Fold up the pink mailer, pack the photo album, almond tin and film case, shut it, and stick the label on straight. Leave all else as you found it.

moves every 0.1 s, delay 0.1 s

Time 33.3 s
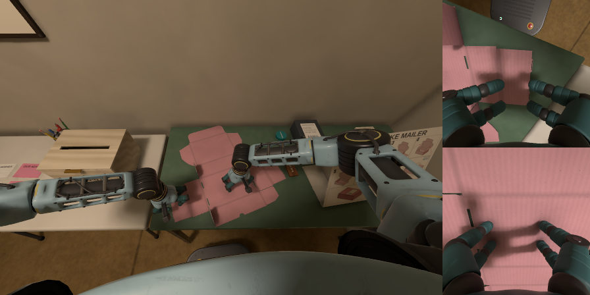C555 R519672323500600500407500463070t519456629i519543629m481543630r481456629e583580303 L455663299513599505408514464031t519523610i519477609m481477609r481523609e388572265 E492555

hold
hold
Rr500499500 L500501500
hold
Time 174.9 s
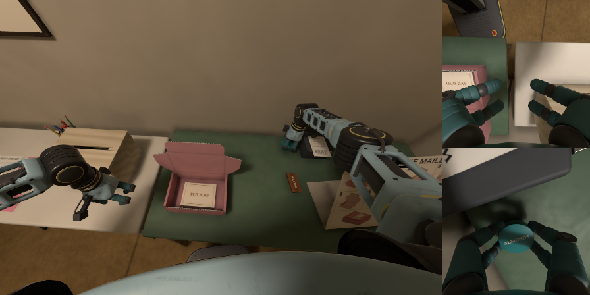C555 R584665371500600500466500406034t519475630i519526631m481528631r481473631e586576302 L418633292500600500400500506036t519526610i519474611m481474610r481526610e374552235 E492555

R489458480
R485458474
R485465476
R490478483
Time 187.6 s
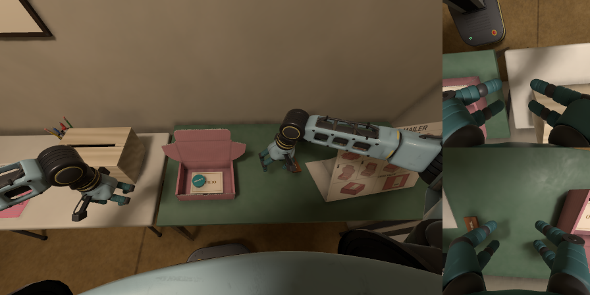C555 R552640329500600500401500486059t519462631i519537631m481538631r481462631e612566283 L418632293500600501400500507036t519526610i519474611m481474610r481526610e373553236 E492555

B485524483
B493511492
hold
hold
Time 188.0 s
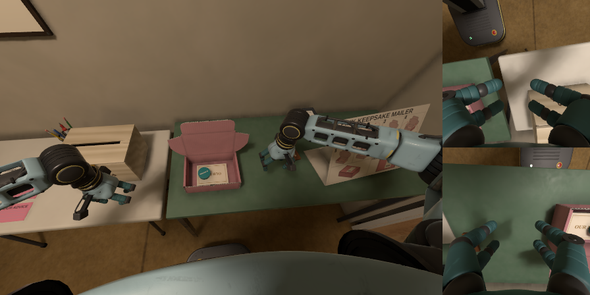C555 R553640330500600500401500486059t519462631i519537631m481538631r481462631e614566286 L418633294500600500400500507036t519526610i519474611m481474610r481526610e375552237 E492555

hold
R499499498
hold
hold
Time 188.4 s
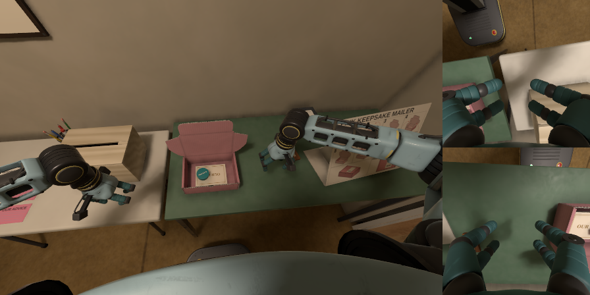C555 R552640329500600500401500486059t519462631i519537631m481538631r481462631e612566285 L417632293500600500400500507036t519526610i519474611m481474610r481526610e373552234 E492555

hold
hold
R516503514500499500500
R531506527500498500500
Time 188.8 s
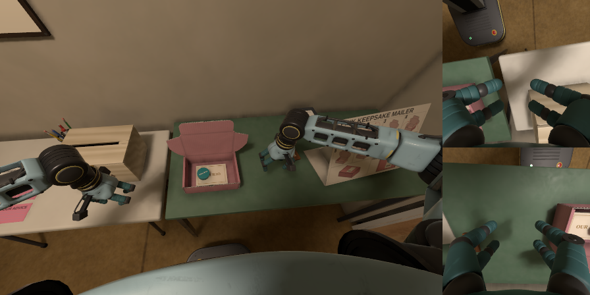C555 R552640329500600500401500486059t519462631i519537631m481538631r481462631e612566285 L418632293500600500400500507036t519526610i519474611m481474610r481526610e374552235 E492555

R544508538500497500500
R547509541500496500500
R548509542501496500500
R548510542501496499500
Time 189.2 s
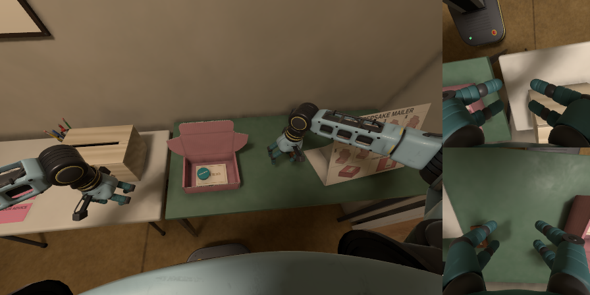C555 R566643342499600499402499482059t519462631i519537631m481538631r481462631e612566285 L418632293500600500400500507036t519526610i519474611m481474610r481526610e374552235 E492555

R547511540501497499500
R544513538501497499500
R540519531
R533525524
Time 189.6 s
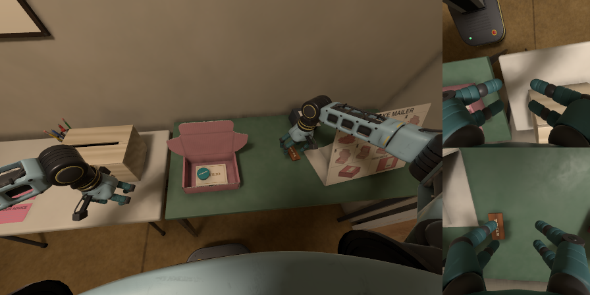C555 R581647355500600499402499478059t519462631i519537631m481538631r481462631e608568289 L418632293500600500400500507036t519526610i519474611m481474610r481526610e374552235 E492555

R525529516
R518528510
R510519505
hold
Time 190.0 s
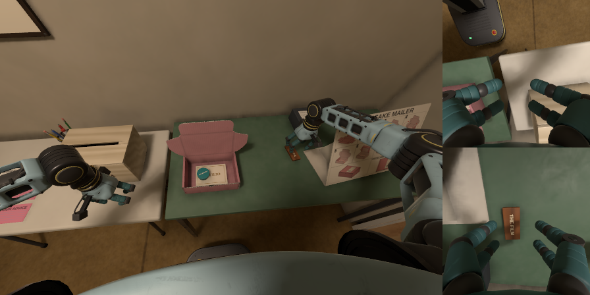C555 R589656361500600499402499478059t519462631i519537631m481538631r481462631e604572291 L418632293500600500400500507036t519526610i519474611m481474610r481526610e374552235 E492555

hold
hold
hold
hold
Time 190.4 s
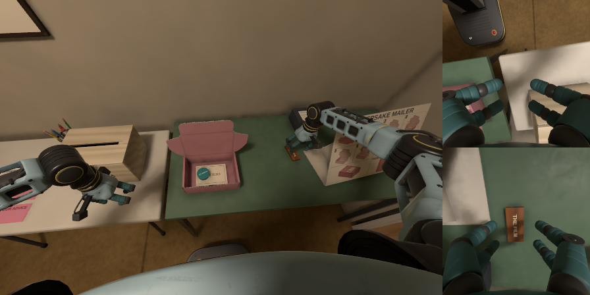C555 R590658361500600500402500478059t519462631i519537631m481538631r481462631e603573292 L418632293500600500400500507036t519526610i519474611m481474610r481526610e374552235 E492555

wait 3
R501514503500499500500
R502527506500498500500
R501532506
R500527504
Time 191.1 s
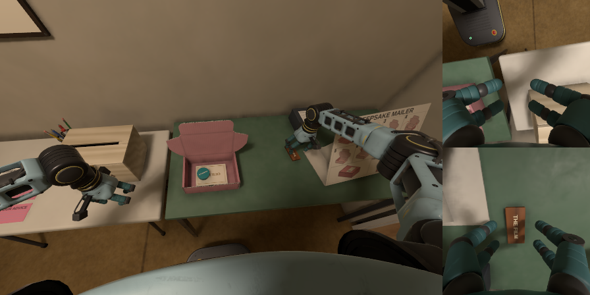C555 R591664363500600499403500477059t519462631i519537631m481538631r481462631e597577295 L418632293500600500400500507036t519526610i519474611m481474610r481526610e374552235 E492555

R500521501
R500517500
R500511499
R500506499
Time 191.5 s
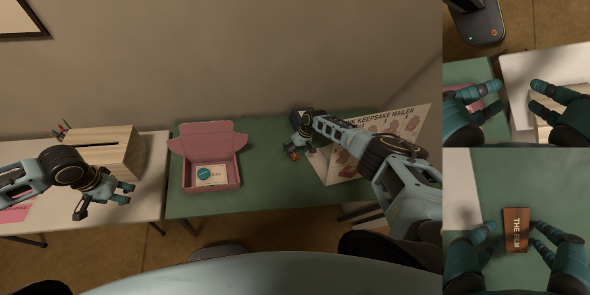C555 R591671364500600499403500476059t519462631i519537631m481538631r481462631e592580296 L418632293500600500400500507036t519526610i519474611m481474610r481526610e374552235 E492555

hold
hold
hold
Rt500512500i500488500m500488500r500512500
hold
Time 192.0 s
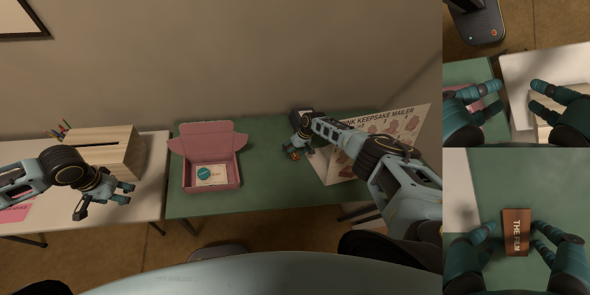C555 R591672364500600500403500476056t519464631i519536631m481537631r481463631e592581296 L418632293500600500400500507036t519526610i519474611m481474610r481526610e374552235 E492555

Rt500512500i500488500m500488500r500512500
Rt500501500i500497500m500495500r500504500
Rt500504499i500494499m500494499r500506499
Rt500509497i500485496m500486496r500513496
Rt500515496i500478494m500479494r500520494
hold
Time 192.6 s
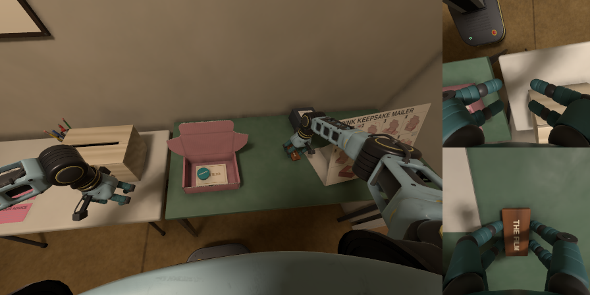C555 R591672364500600500403500476037t519474630i519527631m481527631r481474631e592581296 L418632293500600500400500507036t519526610i519474611m481474610r481526610e374552235 E492555

Ri500479494
hold
hold
Rt500512497
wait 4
R500497499
R500494498
R499485498e511489499
R497475498
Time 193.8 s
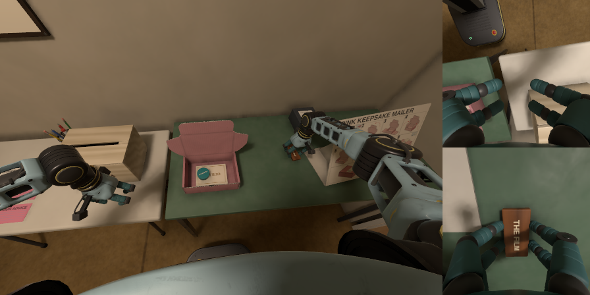C555 R590671364500600500403500476036t519474630i519527631m481527631r481474631e594579296 L418632293500600500400500507036t519526610i519474611m481474610r481526610e374552235 E492555

R490467496
R480464494
R470464491
R465465490
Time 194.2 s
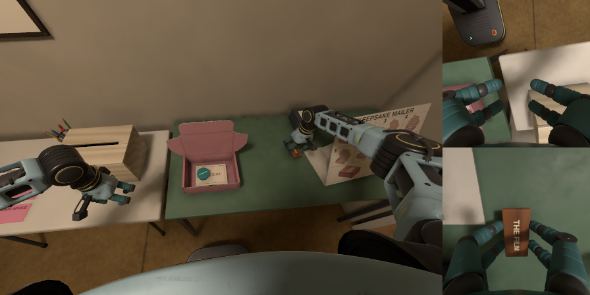C555 R586661363501600500403501476036t519474630i519527631m481527631r481474631e601573294 L418632293500600500400500507036t519526610i519474611m481474610r481526610e374552235 E492555

R469471492
R481482494
hold
hold
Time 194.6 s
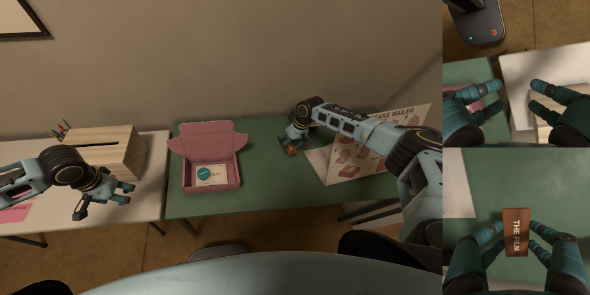C555 R578652360501600500403501476036t519474630i519527631m481527631r481474631e603570293 L418632293500600500400500507036t519526610i519474611m481474610r481526610e374552235 E492555

hold
R487495483500501501500
R473490466
R463486453500502500500
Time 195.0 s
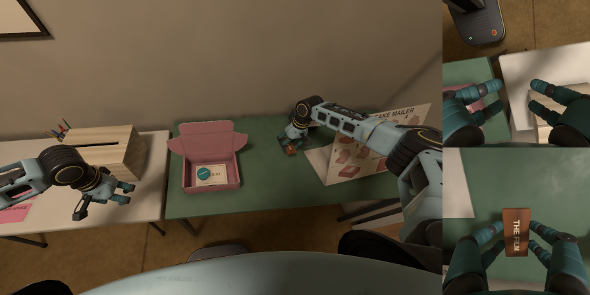C555 R575651358500600500403500477036t519474630i519527631m481527631r481474631e605570291 L418632293500600500400500507036t519526610i519474611m481474610r481526610e374552234 E492555

R460484449500503500500
R458485450e510494491
R455486452499503501500e505495496
R449488460499503501500
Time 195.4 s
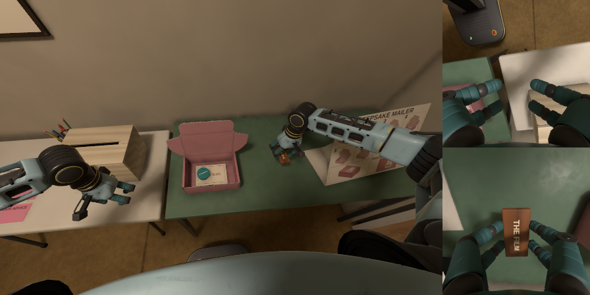C555 R562646342501600501402501480036t519474630i519527631m481527631r481474631e610567287 L418632293500600500400500507036t519526610i519474611m481474610r481526610e374552235 E492555

R443491468499504501500
R438493479
R436495486499503500500
R434496492499503500500
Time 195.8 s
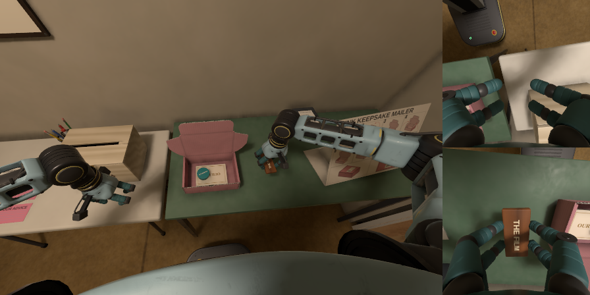C555 R543644332500600500401500484036t519474630i519527631m481527631r481474631e604571293 L418632293500600500400500507036t519526610i519474611m481474610r481526610e374552235 E492555

R434497493500503501500
R435498494500503501500e453511526
R436498495500503501500
R440501501500503500500
